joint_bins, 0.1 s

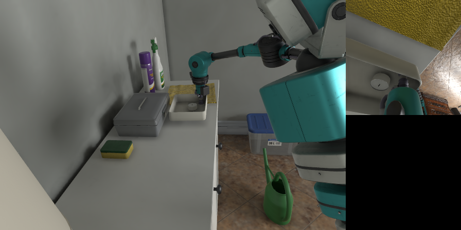R joints 119 18 -113 41 -72 77 -155, 604 -137 29, 0 0 -100, -9 -100 0, 0. Torso joints 373. Camera -153 482 496, 75 -47 -46, -57 -82 -9

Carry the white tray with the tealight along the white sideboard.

128 128 127 130 128 128 129 0 128
